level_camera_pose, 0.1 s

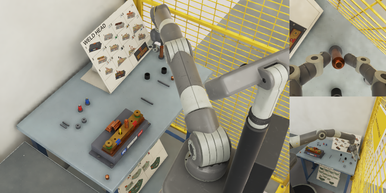R 96 1381 1541, 6 97 24, 100 -7 3, 23, tips 0 -25 175, 30 121 160, 0 21 178, -30 124 157. Camera 1446, 0 75 66, 100 0 0
R524845635506597524600493503023t500500500i500500500m500500500r500500500

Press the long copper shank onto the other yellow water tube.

R524845635506597524600493503002t500504500i500504497m500493500r500499500
